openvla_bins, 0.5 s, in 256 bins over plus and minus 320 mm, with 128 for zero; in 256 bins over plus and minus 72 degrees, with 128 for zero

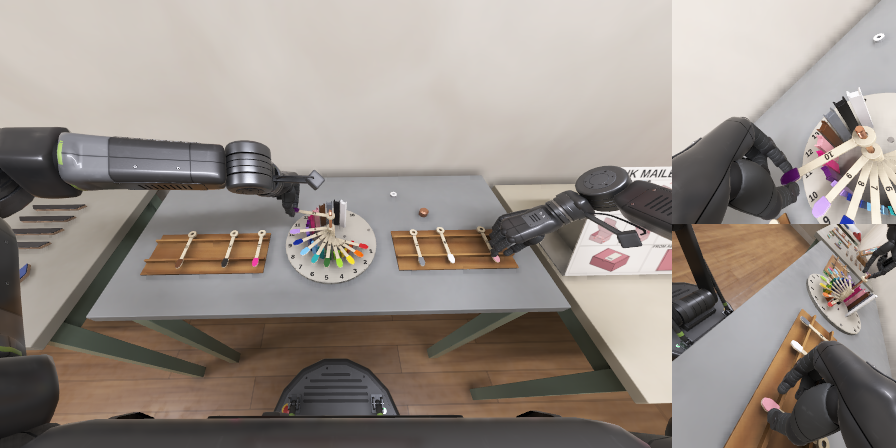R 426 74 575, 0 63 77, -100 7 -6, 9, tips 15 30 124, 15 64 126, 6 43 74, -10 40 66, -22 39 60. L -108 -40 570, 0 64 77, -13 76 -63, 4, tips 15 -33 124, 16 -58 125, 6 -44 66, -10 -41 59, -20 -38 55. Base. Head 0 49. Camera 1390, 0 -64 -77

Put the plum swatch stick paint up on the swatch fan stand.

128 128 128 128 128 128 23 128 128 128 128 128 128 128 128 128 128 128 128 128 128 128 128 136 138 128 128 128 0 128 128 128 128 128 128 128 128 128 128 128 128 128 128 128 128 128 128 128 128
